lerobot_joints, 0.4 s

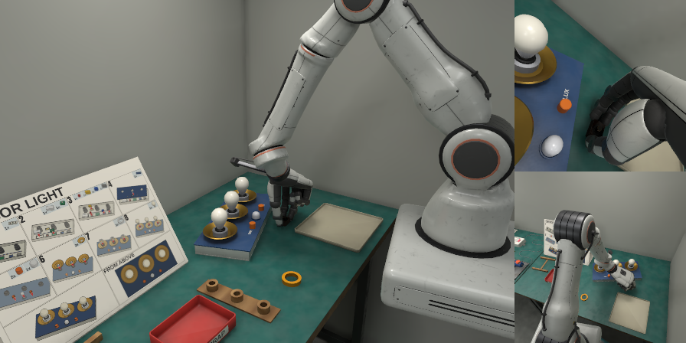R joints 9 35 119 -75 51 127, 515 -203 23, 1 0 -100, -11 -99 0, 27, tips 21 42 177, 33 90 179, 9 90 178, -14 58 83, -30 58 75. Torso joints 576. Base. Camera 151 775 594, 39 -84 -37, -91 -41 -1
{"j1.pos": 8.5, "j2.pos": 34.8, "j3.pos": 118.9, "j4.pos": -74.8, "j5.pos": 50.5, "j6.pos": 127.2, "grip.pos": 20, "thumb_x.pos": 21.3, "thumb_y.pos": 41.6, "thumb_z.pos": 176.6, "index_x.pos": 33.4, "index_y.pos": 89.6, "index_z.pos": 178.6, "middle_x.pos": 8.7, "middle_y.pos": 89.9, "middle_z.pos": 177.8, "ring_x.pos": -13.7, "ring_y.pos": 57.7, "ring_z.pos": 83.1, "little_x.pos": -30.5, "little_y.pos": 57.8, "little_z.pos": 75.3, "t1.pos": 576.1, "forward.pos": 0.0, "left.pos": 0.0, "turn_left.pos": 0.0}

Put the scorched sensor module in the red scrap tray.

{"j1.pos": 8.2, "j2.pos": 31.8, "j3.pos": 119.6, "j4.pos": -73.1, "j5.pos": 52.0, "j6.pos": 124.2, "grip.pos": 9, "thumb_x.pos": 22.3, "thumb_y.pos": 56.9, "thumb_z.pos": 172.7, "index_x.pos": 32.1, "index_y.pos": 80.8, "index_z.pos": 176.2, "middle_x.pos": 8.2, "middle_y.pos": 83.6, "middle_z.pos": 175.9, "ring_x.pos": -14.7, "ring_y.pos": 60.3, "ring_z.pos": 79.9, "little_x.pos": -30.8, "little_y.pos": 59.6, "little_z.pos": 72.5, "t1.pos": 576.2, "forward.pos": 0.1, "left.pos": 0.1, "turn_left.pos": 0.0}
